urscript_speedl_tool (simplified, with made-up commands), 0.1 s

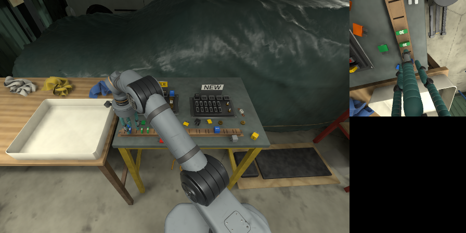R -228 704 536, 0 100 1, 50 0 -86, 44. Base. Head 0 49. Camera 755, 0 75 66, 100 0 0

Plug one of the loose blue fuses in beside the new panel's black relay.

speedl(in_tool([-0.001, 0.000, 0.014, 0.00, 0.00, 0.00]), a=5)
rq_move(167)
set_base([0.000, 0.000, 0.00])
set_head([0.00, 0.00])
